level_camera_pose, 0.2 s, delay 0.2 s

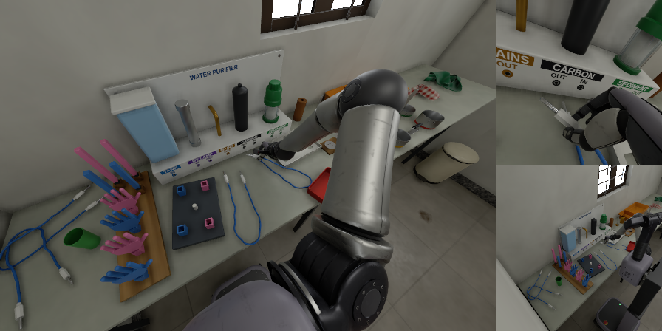R 46 566 476, -41 91 3, 7 -1 100, 3, tips 13 29 104, 14 50 105, 6 37 61, -8 34 54. Base. Head -29 53. Camera 624, 0 80 60, 100 0 0
R511642369459591503507499600003t500500500i500500500m500500500r500500500 B500500500 E500500

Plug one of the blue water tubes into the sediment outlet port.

R525633376463591515537500593000t504520492i503481491m500500496r500500498 E499500
